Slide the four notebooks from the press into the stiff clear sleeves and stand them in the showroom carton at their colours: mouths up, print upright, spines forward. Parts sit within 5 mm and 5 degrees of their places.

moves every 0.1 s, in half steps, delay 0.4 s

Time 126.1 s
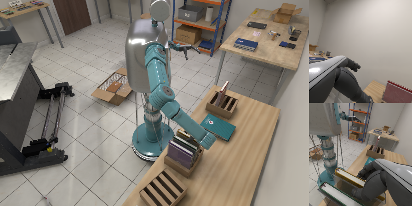C544 R547722409456587521555509583024t515527624i523566625m506566625e507644409 L577701595546541421412533466096t515512623i521394624m504394625e465690646

R534472553495480491500
R545488568494472489500i500502500
R552496580493468484500
R554498583494468482500
R554498583496468483500
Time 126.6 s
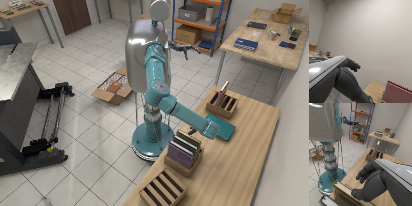C544 R549708412457588518552508585026t515526624i523567625m506567625e502638409 L577701595546541421412533466096t515512623i521394624m504394625e465690646

R554498583496468483500
R553496582496466483500
R553496582498466484500
R553498582499468482500e559520515
R553498580499468482500e563516520
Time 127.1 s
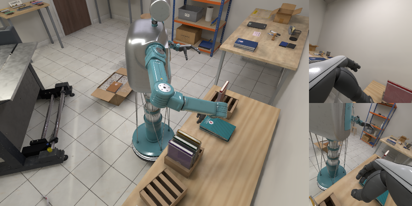C544 R563706431466594501528509596028t515525624i523568625m506568625e508641409 L577701595546541421412533466096t515512623i521394624m504394625e465690646

R552498580501466483500e564518524
R552498580503466482500e566522529
R552498580503468482500e566520534
R552498580503468482500e565514536
R552498580505468483500
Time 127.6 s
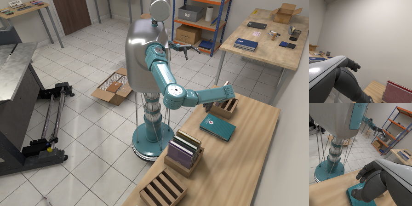C544 R578706452482598491499509600028t515525624i523568625m506568625e523647413 L577701595546541421412533466096t515512623i521394624m504394625e465690646

R552498578507466483500
R552498578507466483500
R552498578507468483500
R553498576507468483500
R555498577509468484500
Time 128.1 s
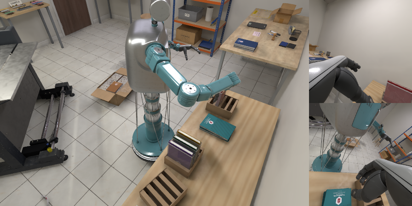C544 R592705473501600491471509595028t515525624i523568625m506568625e541652422 L577701595546541421412533466096t515512623i521394624m504394625e465690646

R555498577511466485500
R553498576511466485500
R553500576510468487500
R552502573512468487500e544494583
R548508567512472487500
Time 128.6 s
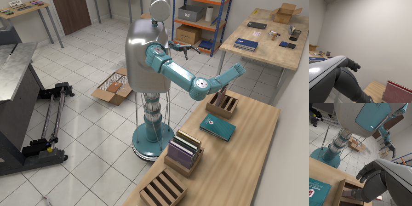C544 R607705494516599500445509583028t515525624i523568625m506568625e557656437 L577701595546541421412533466096t515512623i521394624m504394625e465690646

R540516555509476489500
R525522534505486493500
R512524513502494496500
R502516501
hold
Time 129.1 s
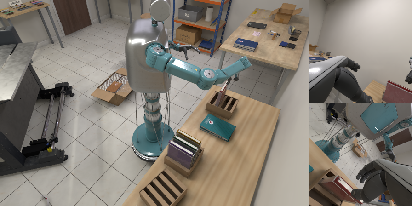C544 R621705513525596516424509565028t515525624i523568625m506568625e569656458 L577701595546541421412533466096t515512623i521394624m504394625e465689646

hold
R500502500
hold
R500504500
R500510500
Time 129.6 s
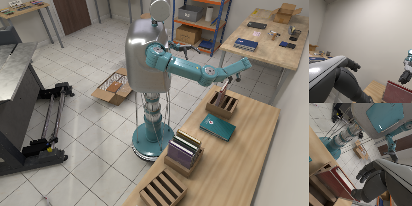C544 R624709518527594520420510559028t515525624i523568625m506568625e571657465 L577701595546541421412533466096t515512623i521394624m504394625e465689646

R502522501502500501500
R502536501
R502544501
R500546500
R499538502
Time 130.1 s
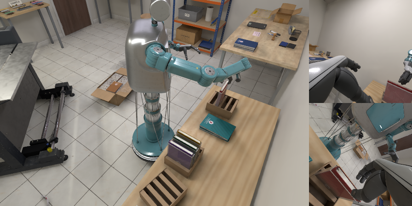C544 R624711518527594520420510560028t515525624i523568625m506568625e571658465 L577701595546541421412533466096t515512623i521394624m504394625e465689646

R500524500
R500514500t500505500i501496500m500496500
hold
R499502502t500505500
Rt500501500i500496500m500496500
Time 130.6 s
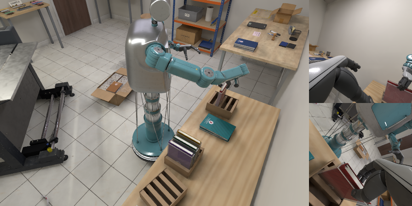C544 R625721518527594521420510560028t515525624i523568625m506568625e571662468 L577701595546541421412533466096t515512623i521394624m504394625e465689646

Rt501508498i499497499m500497499
Rt501517494i498493498m500494497
Rt502525491i498491497m499491496
R500500500
Ri499489497m499489496
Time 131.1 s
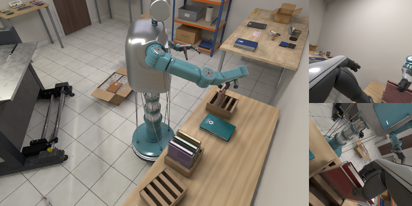C544 R624723518527594520420510560021t515528625i524564625m506564625e570663469 L577701595546541421412533466096t515512623i521394624m504394625e465689646

hold
R500498500
R500494500
R500488500
R500476500
R500452500t502521493i498490497m500490496
R501426498e507466479
R499404497e508454475
R496394494500502500500t502522492i499489496m499489495e505452472
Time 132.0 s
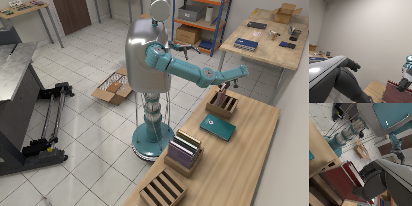C544 R624722518526594520420510560018t515531624i524564625m506564625e570663469 L577701595546541421412533466096t515512623i521394624m504394625e465689646

R487396479497510501500e493456454
R476404460497520501500e481464430
R462422439496530500500e465474408
R453438424496536500500e454480401
R451446419495538502500e443480403
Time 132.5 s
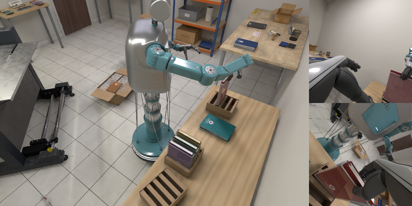C544 R624700517527594520421510561018t516531624i524564625m506564625e572654463 L577701595546541421412533466096t515512623i521394624m504394625e465690646

R450446421495538502500e441476413
R450442423493538501500
R450440423493538501500
R449440425494538504500
R449436425494538504500t500522492
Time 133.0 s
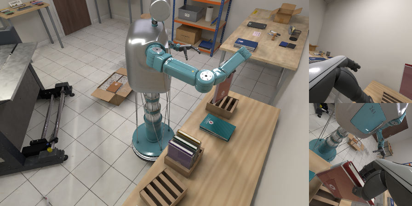C544 R614683499531595507442513581018t516531624i524564625m506564625e562647441 L577701595546541421412533466096t515512623i521394624m504394625e465690646

R448434427494538504500
R448430427494538504500
R449430429496536505500
R448432431496536505500
R447440428495538507500
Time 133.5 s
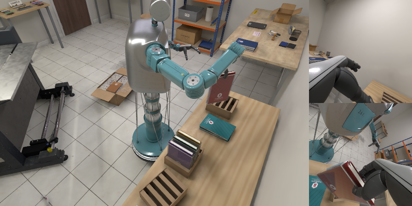C544 R600667479529595491473517595018t516531624i524564625m506564625e545640423 L577701595546541421412533466096t515512623i521394624m504394625e465690646

R446450426495538507500
R447468424495538507500
R448484422496538505500
R448498420495540507500
R447510420495538507500
